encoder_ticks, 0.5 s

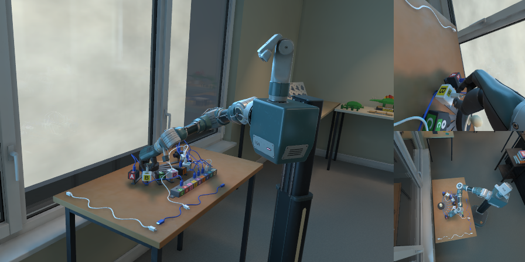R joints -16 71 -2 119 19 -78 47, 408 -469 92, -17 -45 -88, 94 -35 0, 5, tips 14 33 123, 16 61 126, 6 45 63, -10 43 56, -22 42 51. Torso joints 733. Base. Camera 872 1022 714, -42 -87 -26, -91 41 7
1865,2856,2022,3398,2260,1157,2579,5,14,33,123,16,61,126,6,45,63,-10,43,56,-22,42,51,733,0,0,2048

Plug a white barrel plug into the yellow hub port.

1743,2874,2304,3521,2399,1044,2506,17,14,24,124,15,69,125,6,43,74,-10,41,63,-21,40,57,732,0,0,2048
